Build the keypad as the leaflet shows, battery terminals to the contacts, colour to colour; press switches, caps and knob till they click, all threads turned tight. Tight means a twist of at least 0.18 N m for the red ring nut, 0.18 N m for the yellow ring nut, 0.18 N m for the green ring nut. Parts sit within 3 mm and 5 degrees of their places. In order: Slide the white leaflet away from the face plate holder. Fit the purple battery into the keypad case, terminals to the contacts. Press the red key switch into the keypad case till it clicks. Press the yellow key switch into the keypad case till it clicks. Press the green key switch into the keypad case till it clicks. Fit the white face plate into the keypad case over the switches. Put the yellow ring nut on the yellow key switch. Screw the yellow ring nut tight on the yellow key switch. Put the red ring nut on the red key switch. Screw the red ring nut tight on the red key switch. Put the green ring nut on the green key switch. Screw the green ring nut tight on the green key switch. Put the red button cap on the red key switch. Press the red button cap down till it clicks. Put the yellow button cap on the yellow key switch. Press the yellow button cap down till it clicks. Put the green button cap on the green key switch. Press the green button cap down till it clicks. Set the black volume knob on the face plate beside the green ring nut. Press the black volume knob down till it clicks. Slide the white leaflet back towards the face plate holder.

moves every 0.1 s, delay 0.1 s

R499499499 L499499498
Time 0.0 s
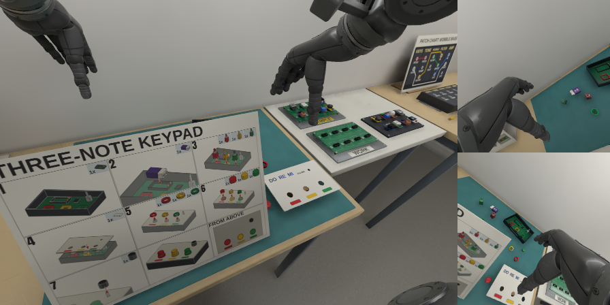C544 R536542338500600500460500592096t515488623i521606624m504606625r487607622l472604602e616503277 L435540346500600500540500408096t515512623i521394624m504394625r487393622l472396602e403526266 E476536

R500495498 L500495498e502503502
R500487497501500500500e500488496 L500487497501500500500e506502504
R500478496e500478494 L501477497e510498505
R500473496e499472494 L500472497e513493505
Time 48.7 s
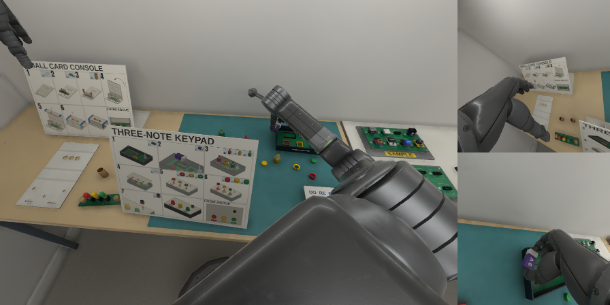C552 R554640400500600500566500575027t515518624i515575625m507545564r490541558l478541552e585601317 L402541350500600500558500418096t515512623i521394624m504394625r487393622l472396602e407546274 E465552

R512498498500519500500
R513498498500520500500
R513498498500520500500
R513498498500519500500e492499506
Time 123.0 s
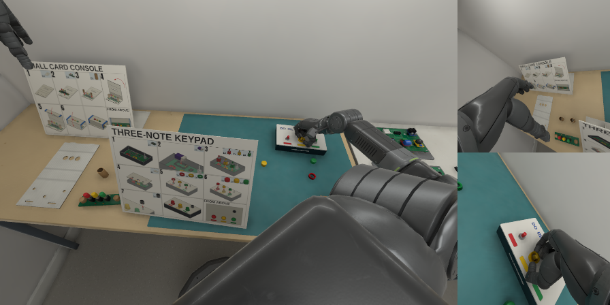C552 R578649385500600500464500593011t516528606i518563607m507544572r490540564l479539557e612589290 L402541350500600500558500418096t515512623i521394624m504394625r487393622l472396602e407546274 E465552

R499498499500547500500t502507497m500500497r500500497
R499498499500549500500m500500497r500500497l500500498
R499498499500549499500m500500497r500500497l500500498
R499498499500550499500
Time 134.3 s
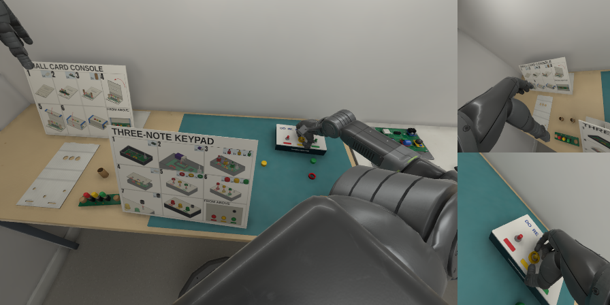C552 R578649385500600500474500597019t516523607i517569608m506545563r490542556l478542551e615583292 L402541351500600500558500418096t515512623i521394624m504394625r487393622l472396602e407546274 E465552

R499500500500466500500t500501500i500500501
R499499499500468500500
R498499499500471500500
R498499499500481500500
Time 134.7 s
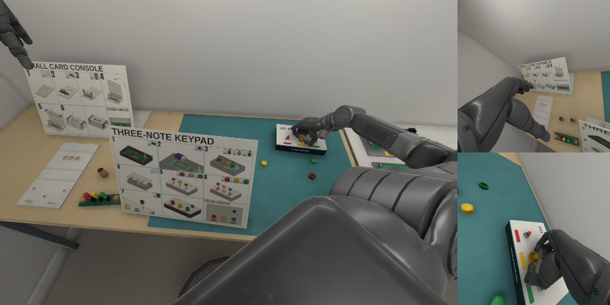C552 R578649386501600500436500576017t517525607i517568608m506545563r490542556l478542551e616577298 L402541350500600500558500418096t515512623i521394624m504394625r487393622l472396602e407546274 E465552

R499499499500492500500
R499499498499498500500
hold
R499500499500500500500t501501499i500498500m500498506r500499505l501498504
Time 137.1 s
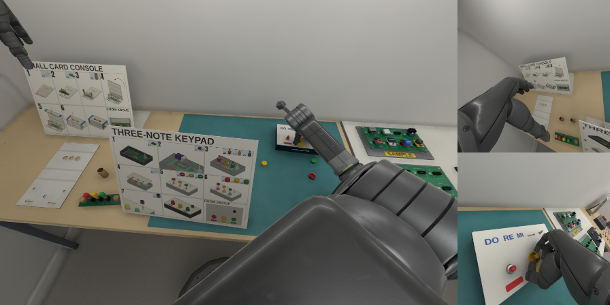C552 R578649384500600501589500545010t517529606i518564608m506544564r490542557l478541552e591608301 L402541350500600500558500418096t515512623i521394624m504394625r487393622l472396602e407546274 E465552

R499498498499522500500
hold
hold
R500499498500496500500t501505498i501492497
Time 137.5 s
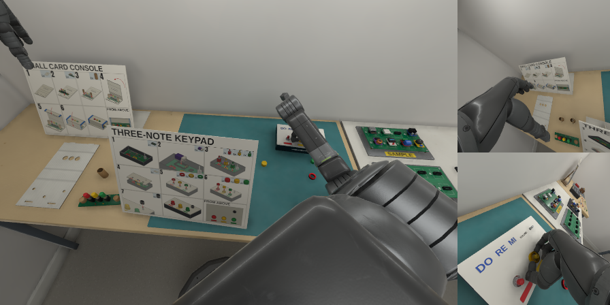C552 R578649384500600500599500511011t517529607i518564608m506545563r490542556l478542551e581611307 L402541350500600500558500418096t515512623i521394624m504394625r487393622l472396602e407546274 E465552

R500499498500489500500t500502499i500496499
R500499499500474500500t499500500i500500501e527492485
R501499500500459500500t499499500i500501500
R501500500500451500500t499498500i500501500
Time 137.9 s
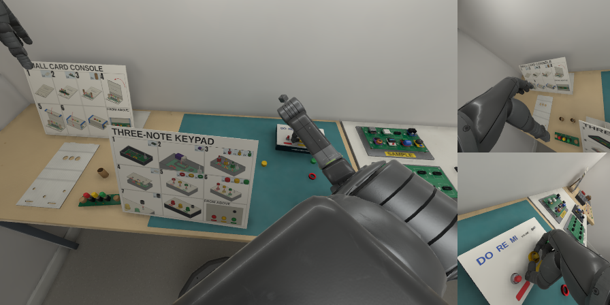C552 R578649384500600501596500528011t517529607i517565608m506545563r490542556l478542551e586609305 L402541350500600500558500418096t515512623i521394624m504394625r487393622l472396602e407546274 E465552

R500500500500450500500t499497500i500502500
R500499500500450500500t499497500i500502500e540469476
R500499500500449500500i500503500
R499500500500450500500t499498499
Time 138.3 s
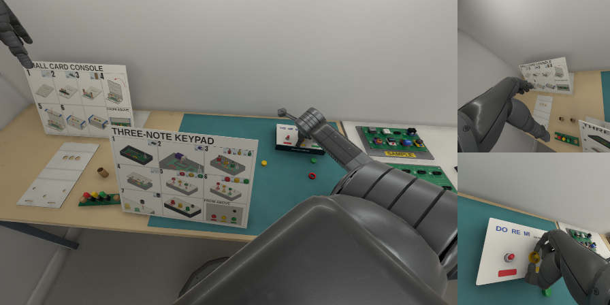C552 R578649385500600500554500584015t516525607i517566608m506545563r490542556l478542551e604599294 L402541351500600500558500418096t515512623i521394624m504394625r487393622l472396602e407546274 E465552

R499500500500450500500
R499499500500454501500
R499499499500459501500t500501500i499501501
R499499500500464500500
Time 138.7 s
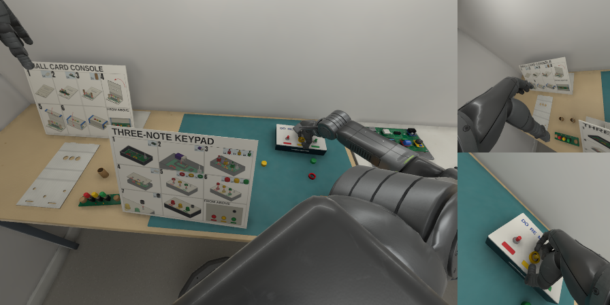C552 R578649385500600500487501599018t516524606i517568607m506545563r490542556l478542551e616582293 L402541351500600500558500418096t515512623i521394624m504394625r487393622l472396602e407546274 E465552

R500499500500469500500
R500499500500472500500
R499500499500472500500
R498500499500473500500i500500501
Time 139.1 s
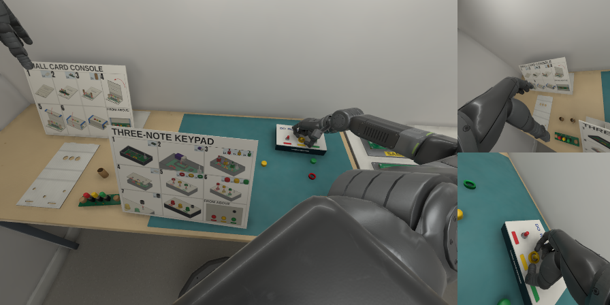C552 R578649385501600500447500585017t516525606i517569607m506545563r490542556l478542551e618570299 L402541350500600500558500418096t515512623i521394624m504394625r487393622l472396602e407546274 E465552

R497499498500476501500
R498499498500484501500
hold
hold
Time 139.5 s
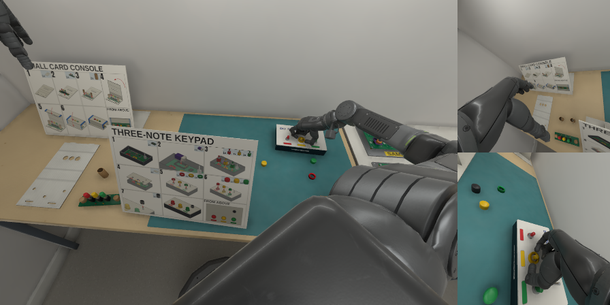C552 R578649385500600501420499560017t516525606i517568608m506545563r490542556l478542551e615575302 L402541350500600500558500418096t515512623i521394624m504394625r487393622l472396602e407546274 E465552

hold
R499499498500501500500t502505500i501495500m500498511r500498510l501497509
R499500498500502499500
R500500499500505499500t501503500i500495500
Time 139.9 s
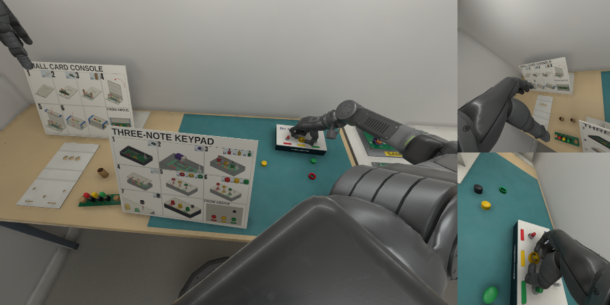C552 R578649385500600500420500560013t516526606i518566608m506543569r490541561l479539555e615575302 L402541350500600500558500418096t515512623i521394624m504394625r487393622l472396602e407546274 E465552

R500499499500510500500t501499500i499500500
R501499499500519500500t501502499i500498499
R500500498500527500500t501505498i501495498m500500497r500500497l501500498
R500499498500528500500t500508497i501493497e506493492
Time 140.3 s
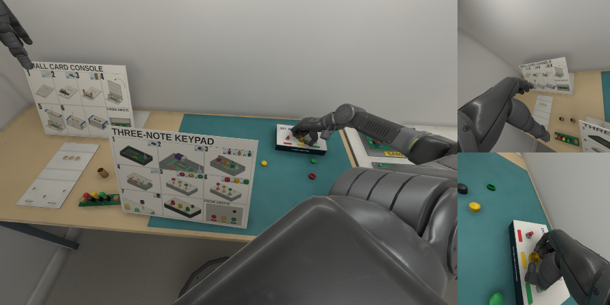C552 R578649385500600500434500575012t517527606i518564607m506543574r490540566l479539560e617573300 L402541350500600500558500418096t515512623i521394624m504394625r487393622l472396602e407546274 E465552

R500499499500526500500t500506498m500500497l501500497
R500499499500527500500t501507498i501492497m500500497r500500497l501500497e500511490
R501499499500529500500m500500497
R501499499500537500500t501505498i501493498m500500497r500500497l500500498
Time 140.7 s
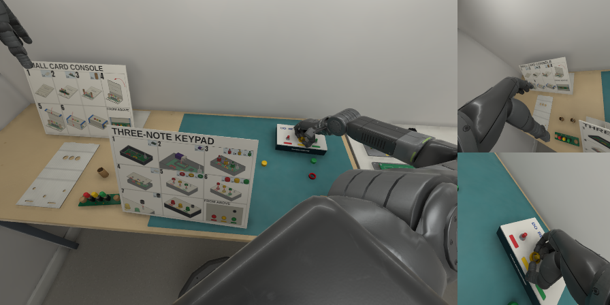C552 R578649385500600500462500593010t517529606i518564607m506543570r490540563l479539556e618572297 L402541350500600500558500418096t515512623i521394624m504394625r487393622l472396602e407546274 E465552

R501499499500544499500t501502499i501495499m500500497r500501497l500500498
R501499499501549499500t501503498i501494498m500500497l500500498
R501499498501551499500t500504498m500500497r500501497l500501498
R501499498500552500500t500503498m500501498
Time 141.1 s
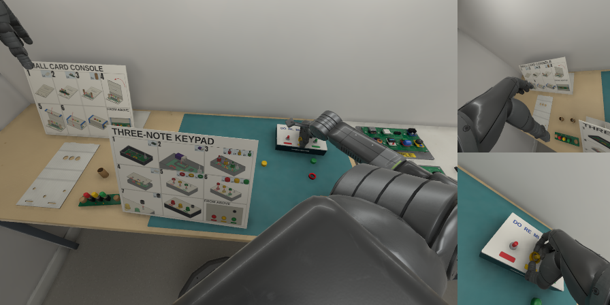C552 R578649385500600500521500598010t518529606i518564608m506543566r490541559l479539554e612589292 L402541350500600500558500418096t515512623i521394624m504394625r487393622l472396602e407546274 E465552

R501499498500551500500t499502499i500495499r500501498
R501499497500551500500t500501499i500496499m500501499l500501499e464523529
R501498497499550499500m500501500r500501500
R501498496499543499500m500500501l500501500
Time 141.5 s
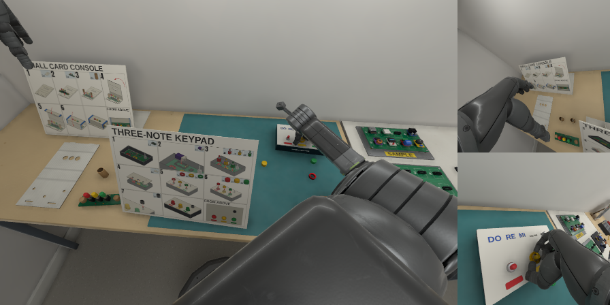C552 R578649384499600501586500550010t517529606i518564608m506544564r490542557l478540552e597603300 L402541350500600500558500418096t515512623i521394624m504394625r487393622l472396602e408546274 E465552

R500498496499533500500t500503498i500495498
R500498496500519500500t500502499
Rt500503498
Rt500504498i501494497m500501499r500501499l500501499
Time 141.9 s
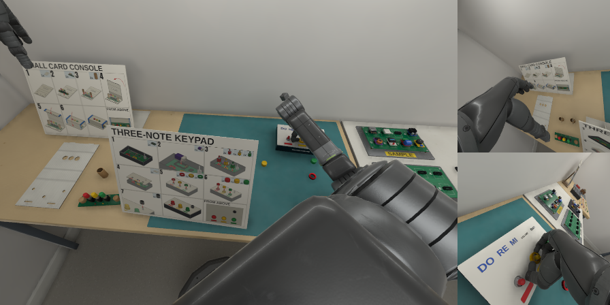C552 R578649384500600501599500512010t517529606i518564608m506544565r490542557l478541552e585608308 L402541350500600500558500418096t515512623i521394624m504394625r487393622l472396602e407546273 E465552

R500498498i501493497
Rt500505498i501492497
R500498499499499500500i501494497
R500498499499496500500t500501499i500498499
R500498499500489500500t500499500i500501500e512494495
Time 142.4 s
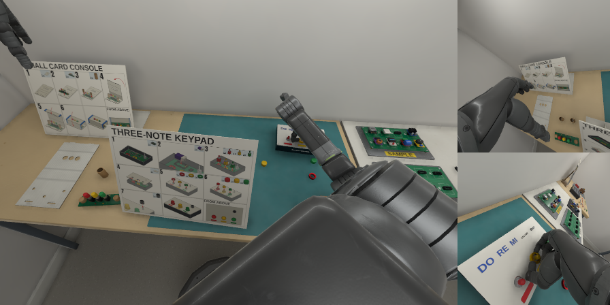C552 R578649384500600501599500512010t517529606i518564608m506545564r490543556l478542551e584608308 L402541350500600500558500418096t515512623i521394624m504394625r487393622l472396602e407546274 E465552

R501499499500473500500t500498500i500501500
R502499500500458500500t500497500i500502500
R501499500499450500500t499497500i500503500
R500499500499449500500i500503500e544469475
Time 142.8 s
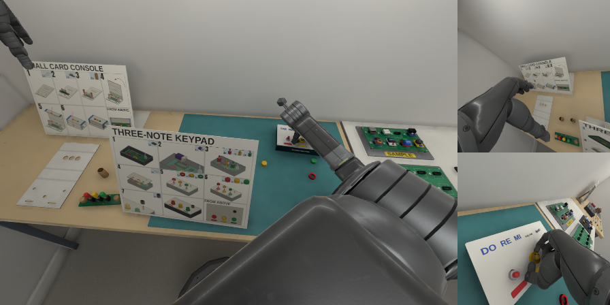C552 R579649384500600501589500545014t518527607i518565608m506545564r490543556l478542551e594604303 L402541350500600500558500418096t515512623i521394624m504394625r487393622l472396602e408546274 E465552

R500499500500448500500t499498500
R499499500500448500500t499499500
R499499500500448500500
R499499500500450501500e526452500
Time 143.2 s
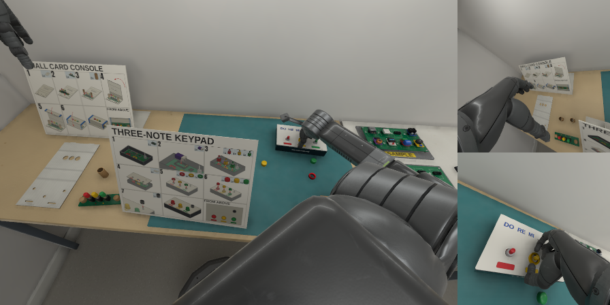C552 R578649385500600500543500590017t517524606i518568607m506545564r490543556l478542551e610591294 L402541351500600500558500418096t515512623i521394624m504394625r487393622l472396602e407546274 E465552

R500499500500456501500
R499499500500462501500
R499499500501468500500e504470517
R500499500501472500500t500501500i499501501e499493509
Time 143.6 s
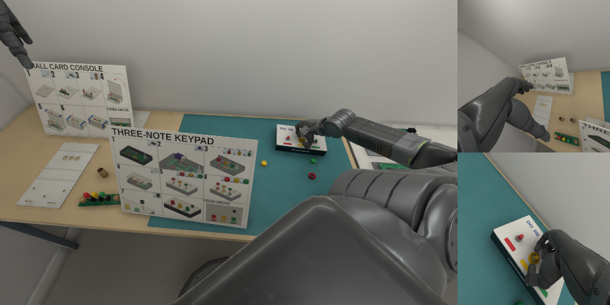C552 R578649385500600499471501596018t516524606i518568607m506545564r490543556l478542551e618571297 L402541350500600500558500418096t515512623i521394624m504394625r487393622l472396602e407546274 E465552

R500499500500474500500e496511501
R499499499500473500500
R498499499500472500500
R498499499500474500500i500500501
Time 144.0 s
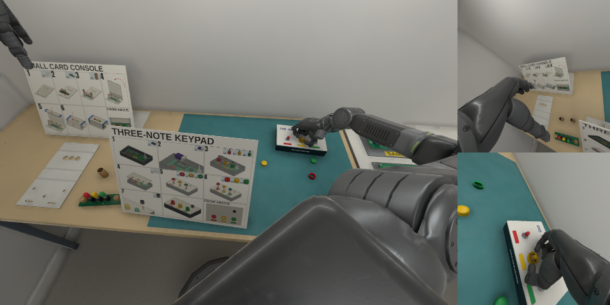C552 R578649385500600500437500577017t516525607i517568608m506545564r490543556l478542551e617572299 L402541350500600500558500418096t515512623i521394624m504394625r487393622l472396602e407546274 E465552

R498499499500482500500
R498499499500492500500t500501499
hold
hold
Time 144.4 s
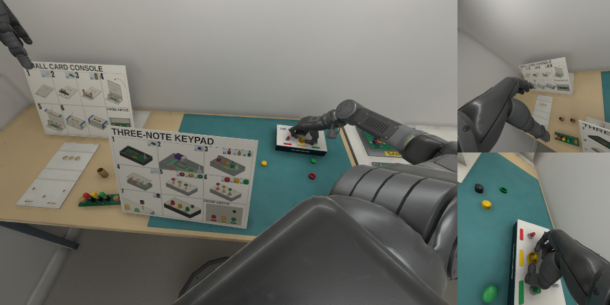C552 R578649385500600500419500558017t516525607i517568608m506545564r490543556l478542551e615575302 L402541350500600500558500418096t515512623i521394624m504394625r487393622l472396602e407546274 E465552

R500499497500501500500t501500500i500499501m500499506r500498505l501498505
R500499496500503500500i501495500m500498511r500497510l501497509
R500500497500506500500
R500500498500510499500i500495500
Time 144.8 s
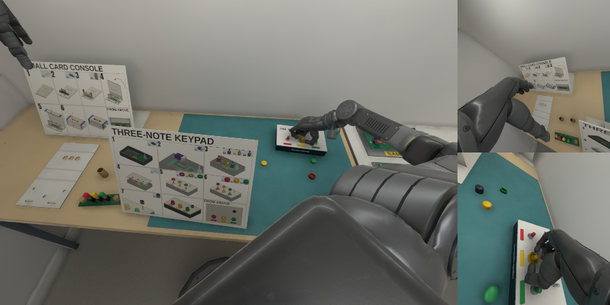C552 R578648385500600500420500560015t517525606i517566608m506544569r490541561l479540556e615575301 L402541350500600500558500418096t515512623i521394624m504394625r487393622l472396602e407546274 E465552

R501500498500518499500i500499500
R501500498500526499500t500504499i500498499m500500499r500500499l500500499
R501500498500528500500t500507498i501495497m500500497r500500497l501500497e506493491
R501499499500527500500t500508498i501493497e502506489
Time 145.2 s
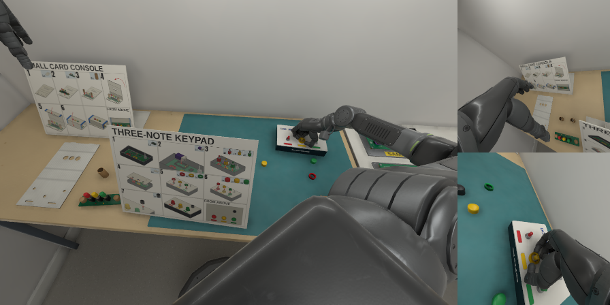C552 R578649384501600500437500578013t517526606i518563607m506543574r490540566l479539560e618572299 L402541350500600500558500418096t515512623i521394624m504394625r487393622l472396602e407546274 E465552

R501499499500528500500t501506498m500500497r500500497l501501497
R501499499501531500500m500500497r500500497l501500497
R501499498501538500500m500500497r500500497
R501499498500544500500m500500497r500500497l500500498
